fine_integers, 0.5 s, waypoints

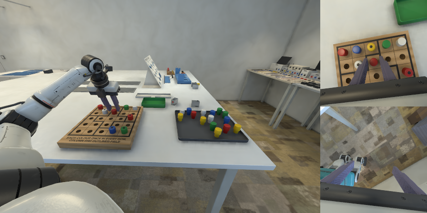R 328 -339 275, 0 0 -100, 0 -100 0, 128. L 362 646 64, 26 22 -94, 65 -76 0, 38. Base. Head 45 28. Camera 135 64 375, 63 62 -46, 70 -71 0
32751,-33850,27483,31414,3,5,12800,36167,64568,6382,-27941,-10338,-4983,3791,0,0,0,7792,4833

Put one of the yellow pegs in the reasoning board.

32755,-33874,27472,31417,3,4,12800,42259,57456,9083,-27940,-10337,-4979,3791,-4,2,0,7787,4834
